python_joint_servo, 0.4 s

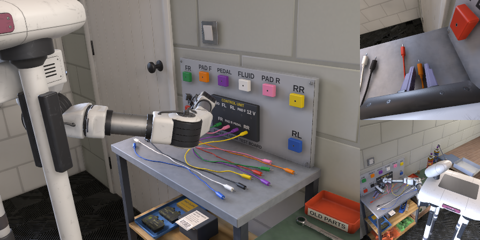R joints 62 79 -94 85 -63 56 -58, 832 -33 16, 25 67 -70, 93 -36 0, 24. Torso joints 593. Camera -344 -784 572, 79 51 -34, 52 -85 -7
arm.servo_j([1.088, 1.370, -1.640, 1.491, -1.107, 0.981, -1.020])
arm.gripper.move(0.024)
torso.move(0.593)

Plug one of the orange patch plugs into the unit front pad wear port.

arm.servo_j([1.088, 1.372, -1.641, 1.490, -1.109, 0.982, -1.017])
arm.gripper.move(0.000)
